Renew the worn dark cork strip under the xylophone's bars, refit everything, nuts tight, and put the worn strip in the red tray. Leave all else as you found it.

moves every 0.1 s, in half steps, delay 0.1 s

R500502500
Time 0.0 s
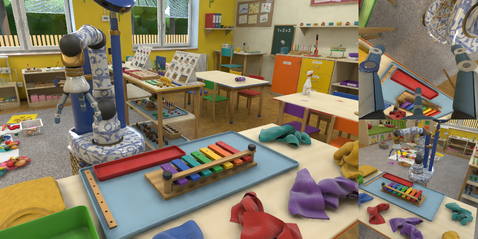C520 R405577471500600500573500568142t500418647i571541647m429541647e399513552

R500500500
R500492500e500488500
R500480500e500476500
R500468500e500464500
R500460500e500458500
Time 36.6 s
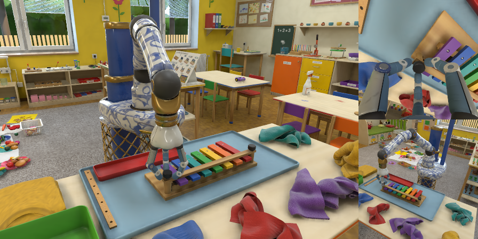C520 R490596404500600500590500543033t500476646i521512646m478512647e468502475

R502502501500612500500
R500502500500612500500
R499502502500610500500
R500502500500610500500
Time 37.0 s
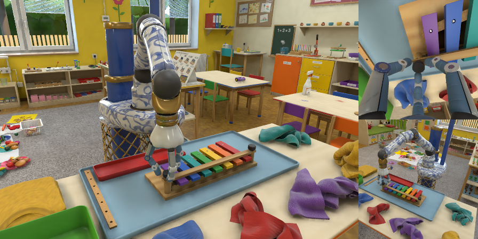C520 R490596404500600500593500462034t500475646i521512646m478512647e473502477

R500502500500610500500
R500502500500612500500
R502502501500612500500
R500502500500612500500
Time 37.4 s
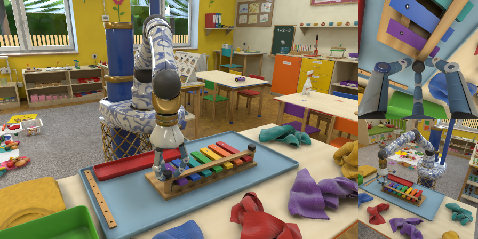C520 R490596404500600500536500407034t500475646i521512646m478512647e479502478

R500502500500612500500
R500502500500612500500
R500502500500610500500
R500502500500612500500
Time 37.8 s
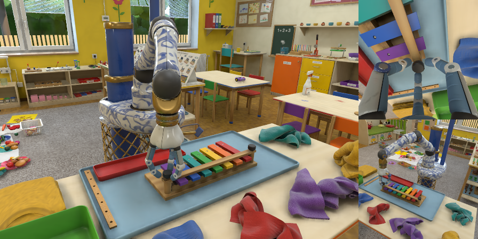C520 R490596404500600500455500411034t500475646i521512646m478512647e484504479

R500502500497612501500
R500502500497612501500
R500502500500610500500
R500502500500610500500
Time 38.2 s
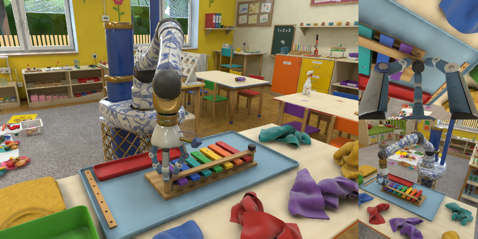C520 R490596404500600500404500473034t500475646i521512646m478512647e489506480

R500502500500610500500
R500502500500578500500
R498502499500536500500
hold
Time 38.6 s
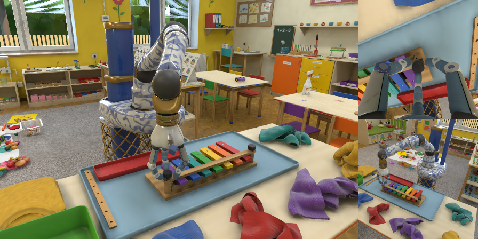C520 R490596404500600501407500538034t500475646i521512646m478512647e492508480

hold
Rm501500500
Rt500504500i496498500m505498500
hold
Rt500504500i496498500m504497500
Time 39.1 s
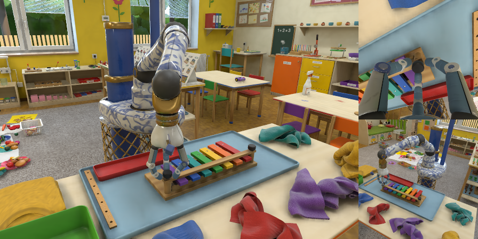C520 R490596404500600500408500538030t500477646i520512646m481511647e492508480

Rt500504500i496498500m500499500
Rt500502499i498498499m504498498
R500502500500498500500t500503499i496497498m506497497
R500502500500468500500
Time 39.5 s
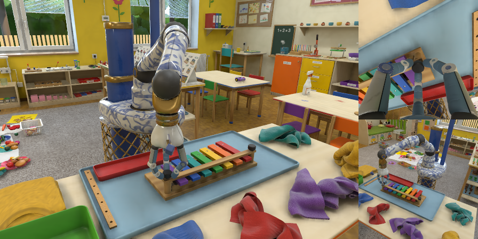C520 R490596404500600500407500538025t500479646i517510646m482511647e492508480

R500502500500426500500i497498498
R500502500500402500500e487488500
R500502500500396500500t500503498i496497498m507497497
R502502501500394500500t500504498
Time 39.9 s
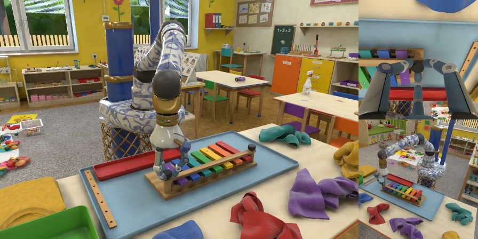C520 R490596404500600500403500475025t500479646i517510646m482510646e489506480

R500502500500394500500
R500502500500392500500m507497497
R499502502502392501500i496496498
R499502502502394501500
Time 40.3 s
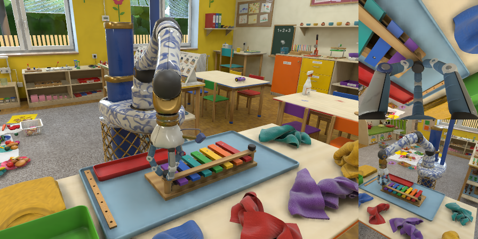C520 R490596404500600500450500413024t500479646i517510646m483510646e484504479

R500502500500394500500
R499502502501394498500
R499502502502394501500
R499502502502392501500
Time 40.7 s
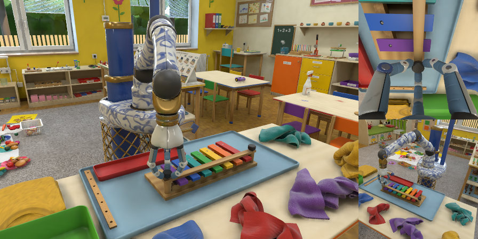C520 R490596404500600500526500404024t500480646i517510646m483510646e479502478

R499502502500394500500
R498502499500394500500
R498502499500394500500
R500502500502394501500
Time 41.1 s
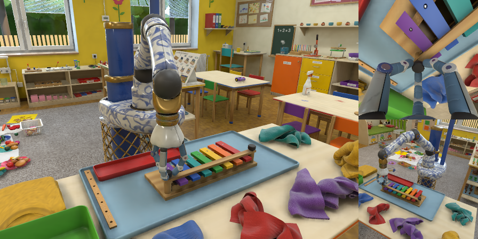C520 R490596404500600500587500451024t500480646i517510646m483510646e473502477

R499502502502394501500
R498502499500394500500
R498502499500394500500
R498502499500392500500
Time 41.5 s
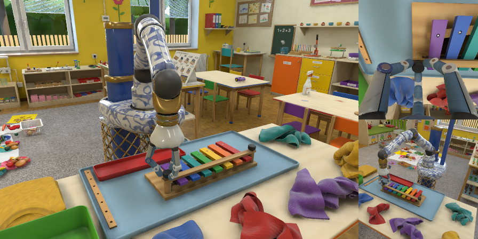C520 R490595404500600500596500527024t500480646i517510646m483510646e468502475

R500502500500392500500
R500502500500394500500
R500502500500394500500
R500502500500394500500
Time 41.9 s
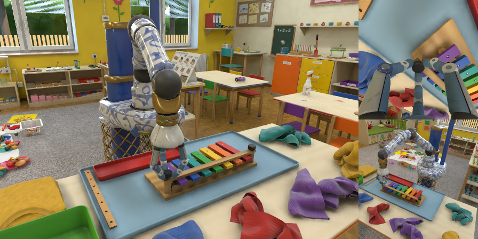C520 R490595404500600500548500587024t500480646i517510646m483510646e463503474

R498502499500394500500
R498500499500426500500
R500498500500470500500
R500496500500494500500i494497497m505497498
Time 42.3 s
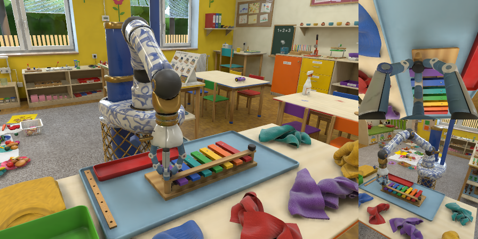C520 R490595404500600500497500600024t500480646i517510646m483510646e460504473

Ri495498498
Rt500502499i496498498m503498499
hold
hold
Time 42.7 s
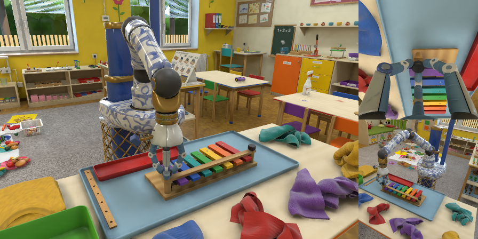C520 R490594404500600500497500600025t500479646i517510646m482510646e460504473

R500500500t500503499i497498499
R500494500
R495490488500508500500
R485488472500520500500
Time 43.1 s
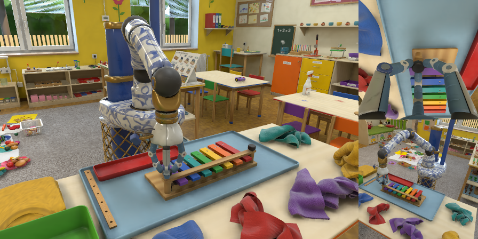C520 R490593403500600500499500600025t500479646i517510646m482510646e460504473

R475504451500540500500
R469528437500558500500
R476556447500568500500i496497498m505498499
R485576468500570500500t500504498i495497497m505497498
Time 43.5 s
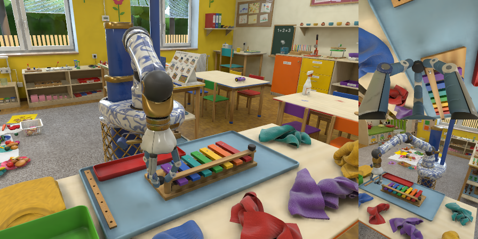C520 R484598392500600501537499593025t500479646i517510646m483510646e462516467

R493572487497560501500t500505498i494497497m506497498
R498556495497544501500
R501530498498526499500i495497498
R498514499500510500500t500503499i497498499m504498498
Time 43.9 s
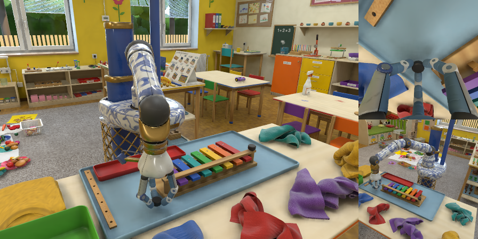C520 R484609390500600500566500575024t500480646i517510645m483510647e463523465

hold
hold
hold
R500504500
R500508500
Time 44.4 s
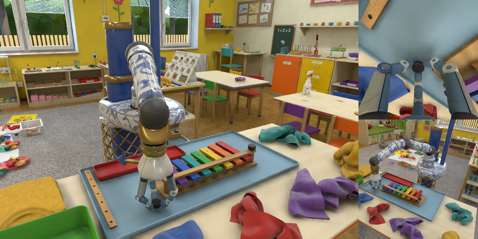C520 R483610390500600500567500574025t500480646i517510646m483510646e463523464

R500510500
R500510500
R500510500
R500510500
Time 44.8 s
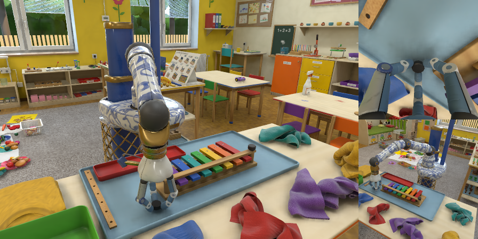C520 R483612390500600500567500575024t500480646i517510646m483510646e464524464

R500502500
Ri496497498
hold
hold
